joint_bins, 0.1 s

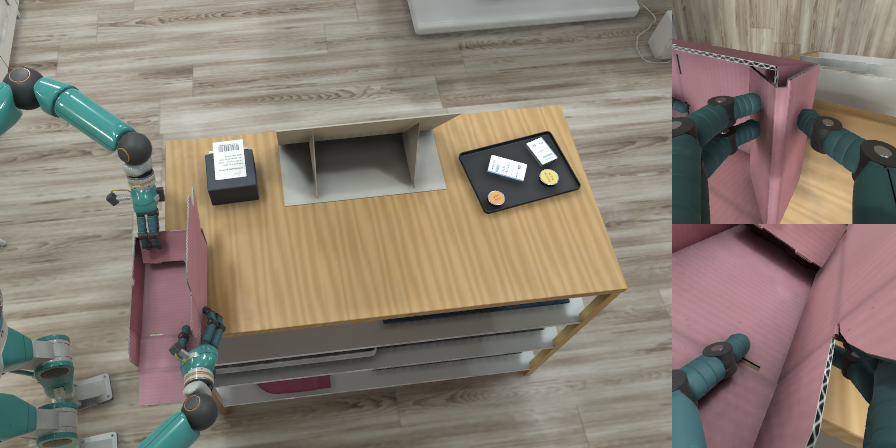R joints 53 48 -35 82 121 -57 -18, 537 -79 852, 7 93 -37, 86 13 49, 53, tips 0 -35 145, 12 35 147, -12 36 146. L joints 81 67 -62 100 107 -70 -53, 478 144 883, -10 -46 -88, 13 87 -47, 26, tips 0 18 144, 12 -25 145, -12 -25 145. Torso joints 438. Base. Camera 697 -610 2203, 14 45 -88, 96 -27 1

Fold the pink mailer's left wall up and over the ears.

128 128 128 128 128 128 128 118 128 128 128 128 128 128 128 128 128 128 128 128 127 128 128 128 21 128 128 129 128 128 128 128 127 128 128 128 128 128
